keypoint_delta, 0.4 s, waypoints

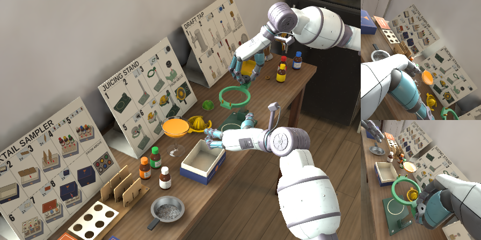R 245 948 1427, 2 100 0, -99 2 -15, 23, tips 22 37 152, 33 80 154, 8 82 154. L 153 923 1116, -12 35 93, 92 -31 23, 119, tips 21 14 152, 30 -130 154, 6 -130 154. Base. Camera 1163, 0 63 78, 100 0 0

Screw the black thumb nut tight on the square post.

R501500499478501479518499523t501514496i499494498m500493497 L500500500t500500500 B500500500
